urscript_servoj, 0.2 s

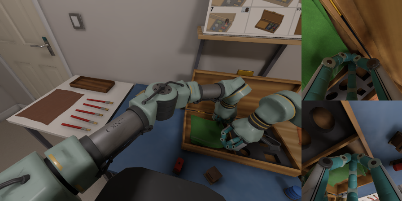R joints 93 54 -98 111 -106 86 90, 454 -220 55, -2 26 -97, -50 84 23, 0, tips 0 -9 146, 6 3 147, -4 5 145. L joints 89 -20 -94 45 -124 82 37, 593 -220 56, 29 -19 -94, 95 -9 31, 0, tips 0 4 147, 7 -3 147, -10 -5 147. Torso joints 260. Base. Head 15 40. Camera 108 19 526, 74 20 -64, 26 -97 0
servoj([1.6263, 0.9441, -1.7120, 1.9446, -1.8511, 1.4958, 1.5779]) # right
rq_move(255) # right
set_thumb([0.000, -0.009, 0.146]) # right
set_index([0.006, 0.003, 0.147]) # right
set_middle([-0.004, 0.005, 0.145]) # right
servoj([1.5478, -0.3436, -1.6362, 0.7860, -2.1588, 1.4355, 0.6429]) # left
rq_move(255) # left
set_thumb([0.000, 0.004, 0.147]) # left
set_index([0.007, -0.003, 0.147]) # left
set_middle([-0.010, -0.005, 0.147]) # left
set_torso([0.260])
set_base([0.000, 0.000, 0.0000])
set_head([0.2609, 0.6967])

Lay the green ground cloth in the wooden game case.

servoj([1.6254, 0.9453, -1.7128, 1.9429, -1.8518, 1.4951, 1.5750]) # right
rq_move(239) # right
set_thumb([0.000, 0.007, 0.137]) # right
set_index([-0.015, -0.008, 0.132]) # right
set_middle([0.011, -0.006, 0.133]) # right
servoj([1.5434, -0.3422, -1.6357, 0.7912, -2.1624, 1.4292, 0.6503]) # left
rq_move(226) # left
set_thumb([0.000, -0.013, 0.137]) # left
set_index([-0.016, 0.009, 0.131]) # left
set_middle([0.013, 0.008, 0.131]) # left
set_base([0.000, 0.000, -0.0002])
